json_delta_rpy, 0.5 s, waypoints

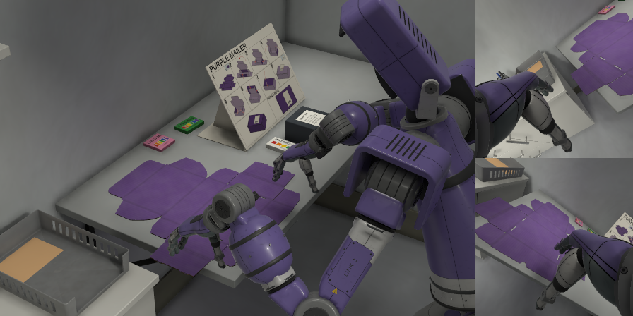R 414 -59 145, -2 0 -100, 100 0 -2, 96, tips 15 -12 123, 21 106 124, 4 106 125, -13 107 122. L 448 337 164, -2 0 -100, -100 0 2, 96, tips 15 12 123, 21 -106 124, 4 -106 125, -13 -107 122. Base. Camera -322 1396 1273, 45 -71 -54, -85 -53 0

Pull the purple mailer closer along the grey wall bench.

{"right": {"position": {"x": 2.1, "y": 0.1, "z": -48.6}, "rotation": {"roll": -0.1, "pitch": -0.9, "yaw": 0.0}}, "left": {"position": {"x": 1.1, "y": -0.8, "z": -47.7}, "rotation": {"roll": -0.1, "pitch": -0.8, "yaw": 0.0}}, "base": {"forward": 0.0, "left": -0.2, "turn_left": 0.0}}
